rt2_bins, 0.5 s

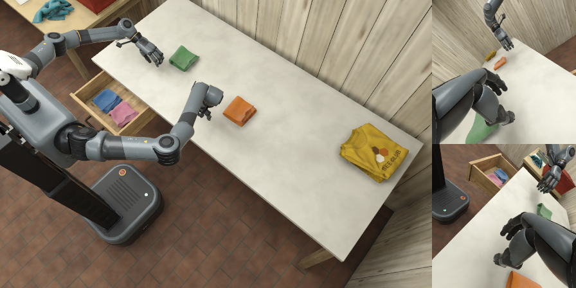R 572 -306 900, 2 -20 -98, 1 98 -20, 43, tips 17 17 124, 26 77 124, 6 77 124, -15 77 121. L 643 129 899, 4 -26 -97, -15 95 -26, 50, tips 16 -14 123, 27 -79 125, 6 -80 125, -15 -80 121. Base. Camera 45 -928 2230, 30 32 -90, 66 -75 -4

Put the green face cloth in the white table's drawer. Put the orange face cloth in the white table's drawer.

0 128 128 128 128 128 128 140 128 128 128 128 128 128 128 128 128 128 128 128 128 128 128 128 128 128 122 128 128 128 128 128 128 128 128 128 128 128 128 214 128 128
